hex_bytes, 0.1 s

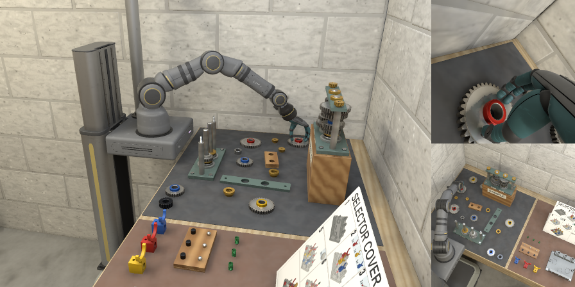R 363 632 1451, 0 100 0, 100 0 1, 43, tips 13 11 104, 20 67 106, 5 67 105. Base. Camera 1478, 0 41 91, 100 0 0

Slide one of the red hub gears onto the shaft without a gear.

80080080080080080088B7FF8228008007DE8008007E0800800800800
